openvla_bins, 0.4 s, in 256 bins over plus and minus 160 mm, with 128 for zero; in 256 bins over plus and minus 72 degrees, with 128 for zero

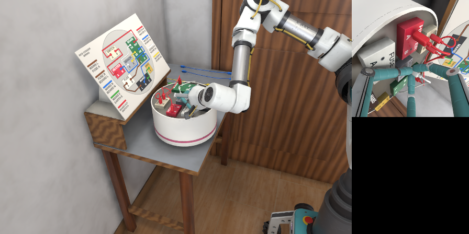R 26 -77 1121, -36 -6 93, -31 -93 -18, 4, tips 0 -2 195, 9 7 198, -9 8 198. Base. Camera 1553, -7 -79 -61

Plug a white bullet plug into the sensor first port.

127 130 129 128 128 128 34 128 128 128 128 128 128 129 129 127 128 128 128
